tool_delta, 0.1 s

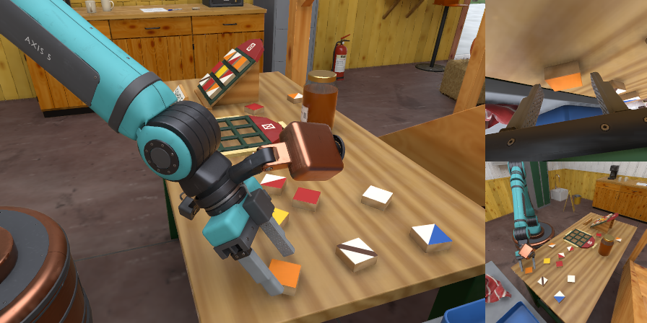R 51 375 368, 59 79 -19, 31 0 95, 66. Camera 404, 0 49 87, 100 0 0

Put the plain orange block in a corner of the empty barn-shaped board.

R501500507499499499500
